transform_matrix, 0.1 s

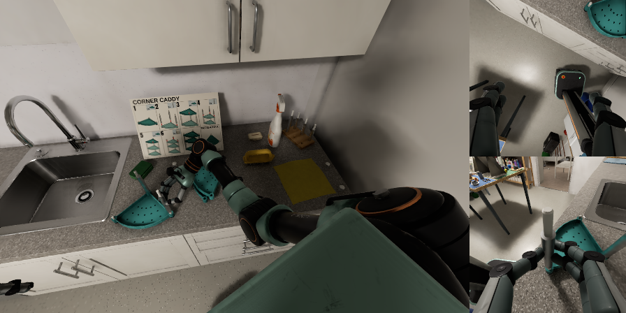R 541 -5 122, -13 81 -58, 99 16 1, 9, tips 0 -13 144, 12 15 146, -12 12 146. L 380 352 305, 0 0 -100, 0 -100 0, 126, tips 0 75 145, 12 -74 147, -12 -74 147. Base. Head -32 48. Camera 121 -40 739, 57 -36 -74, -53 -85 0
right matrix: -0.103 0.987 -0.126 0.541 0.569 0.162 0.806 -0.005 0.816 0.011 -0.579 0.122; gripper: 0.009; thumb: 0.000 -0.013 0.144; index: 0.012 0.015 0.146; middle: -0.012 0.012 0.146
left matrix: 1.000 0.000 -0.002 0.380 0.000 -1.000 -0.002 0.352 -0.002 0.002 -1.000 0.305; gripper: 0.126; thumb: 0.000 0.075 0.145; index: 0.012 -0.074 0.147; middle: -0.012 -0.074 0.147
base: 0.000 0.000 0.000
head: -0.558 0.837

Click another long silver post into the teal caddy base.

right matrix: -0.118 0.986 -0.115 0.541 0.565 0.162 0.809 -0.006 0.817 0.031 -0.576 0.119; gripper: 0.000; thumb: 0.000 0.011 0.132; index: 0.012 -0.008 0.134; middle: -0.012 -0.008 0.137
left matrix: 1.000 0.000 -0.001 0.380 0.000 -1.000 -0.001 0.352 -0.001 0.001 -1.000 0.305
head: -0.556 0.837
